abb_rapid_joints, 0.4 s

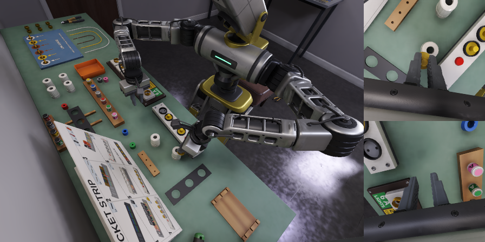R joints 82 57 -78 119 89 -96 -16, 381 -221 97, 0 0 -100, 97 -23 0, 22. L joints 109 40 -112 111 103 -55 -8, 433 78 109, 11 -36 -93, -96 -28 -1, 12. Torso joints 392. Base. Camera 720 251 696, -51 -34 -79, -64 76 9
T_ROB_R: MoveAbsJ [81.7,57.4,-78.2,119.1,88.7,-96.5,-15.6], vmax, fine, tool0;
T_ROB_R: g_MoveTo 22.3;
T_ROB_L: MoveAbsJ [108.8,40.4,-111.6,110.6,103.2,-54.9,-8.5], vmax, fine, tool0;
T_ROB_L: g_MoveTo 12.1;
Set_torso [392.2];
Set_base [0.0,0.0,0.0];

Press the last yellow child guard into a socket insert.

T_ROB_R: MoveAbsJ [81.8,57.4,-78.1,119.3,88.6,-96.5,-15.4], vmax, fine, tool0;
T_ROB_L: MoveAbsJ [110.8,24.4,-110.3,116.1,96.2,-50.5,16.0], vmax, fine, tool0;
T_ROB_L: g_MoveTo 0.3;
Set_torso [391.3];
Set_base [0.1,0.0,0.0];
